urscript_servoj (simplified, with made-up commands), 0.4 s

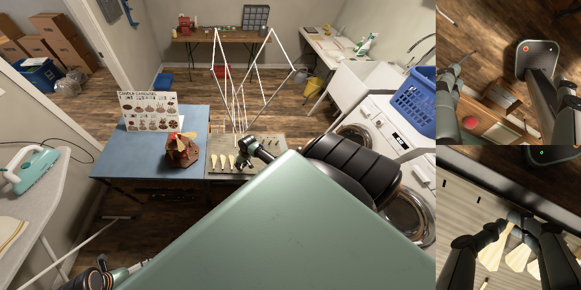R joints -10 28 86 30 -80 -83, 338 -408 865, -6 3 -100, 17 99 2, 1, tips 0 -11 146, 12 6 146, -12 9 147. L joints -35 5 138 2 -103 92, 225 256 1011, 0 4 -100, -3 -100 -4, 126, tips 0 75 145, 12 -74 147, -12 -74 147. Torso joints 934. Base. Camera 108 -45 1685, 45 -35 -82, -61 -79 0
right: servoj([-0.1738, 0.4941, 1.4958, 0.5309, -1.3876, -1.4450])
right: rq_move(253)
right: set_thumb([0.000, -0.011, 0.146])
right: set_index([0.012, 0.006, 0.146])
right: set_middle([-0.012, 0.009, 0.147])
left: servoj([-0.6177, 0.0836, 2.4122, 0.0274, -1.7893, 1.5983])
left: rq_move(0)
left: set_thumb([0.000, 0.075, 0.145])
left: set_index([0.012, -0.074, 0.147])
left: set_middle([-0.012, -0.074, 0.147])
set_torso([0.934])
set_base([0.000, 0.000, 0.0000])

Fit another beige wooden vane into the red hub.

right: servoj([-0.1732, 0.5006, 1.5084, 0.5349, -1.3965, -1.4382])
right: rq_move(255)
right: set_thumb([0.000, -0.005, 0.143])
right: set_index([0.012, 0.004, 0.145])
right: set_middle([-0.012, 0.002, 0.144])
